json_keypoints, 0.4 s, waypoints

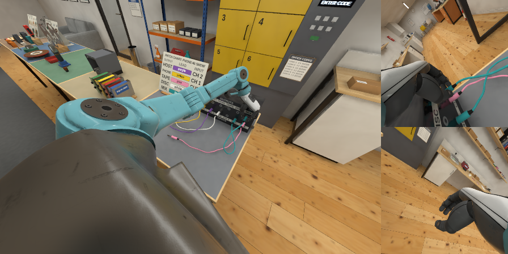R 427 -403 1123, 0 0 -100, 100 0 0, 24, tips 15 27 124, 23 66 125, 7 67 125. L 592 283 987, 0 0 -100, -36 93 0, 7, tips 16 -35 124, 23 -56 126, 7 -58 125. Base. Head 55 48. Camera 86 64 1449, 39 54 -75, 82 -58 0
{"right": {"points": [427.2, -403.3, 1243.4, 405.1, -402.9, 1123.4, 449.5, -402.8, 1123.4], "thumb": [15.0, 27.1, 124.0], "index": [23.5, 66.1, 125.2], "middle": [6.7, 66.9, 125.1]}, "left": {"points": [591.2, 282.1, 1107.2, 586.7, 295.4, 987.2, 596.6, 270.0, 987.1], "thumb": [15.8, -34.8, 124.1], "index": [23.4, -56.5, 125.6], "middle": [7.1, -57.5, 125.2]}, "base": [0.0, 0.0, 0.000], "head": [0.954, 0.842]}

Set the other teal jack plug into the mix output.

{"right": {"points": [428.1, -402.7, 1243.4, 405.5, -402.5, 1123.5, 450.2, -402.3, 1123.4], "thumb": [15.0, 27.2, 124.0], "index": [23.5, 66.4, 124.9], "middle": [6.6, 66.8, 125.1]}, "left": {"points": [589.2, 282.3, 1107.4, 585.8, 295.7, 987.4, 595.7, 270.7, 987.4], "thumb": [15.6, -33.7, 124.1], "index": [23.0, -57.0, 125.7], "middle": [7.2, -58.5, 125.2]}, "base": [-0.1, 0.1, 0.000], "head": [0.952, 0.842]}
